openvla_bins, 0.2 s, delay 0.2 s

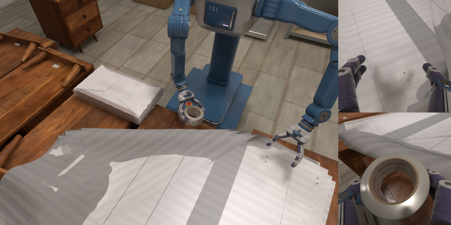R 135 18 1261, 36 93 -3, -89 34 -29, 109, tips 0 -65 145, 12 60 147, -12 64 146. L 516 188 1038, -49 80 34, -56 -59 58, 120, tips 0 69 146, 12 -68 147, -12 -68 146. Camera 1056, 0 -64 -77

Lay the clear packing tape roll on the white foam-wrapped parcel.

128 127 127 128 128 128 191 128 128 128 128 128 128 128 128 128 128 128 128 128 128 128 241 128 128 128 128 128 128 128 128 128
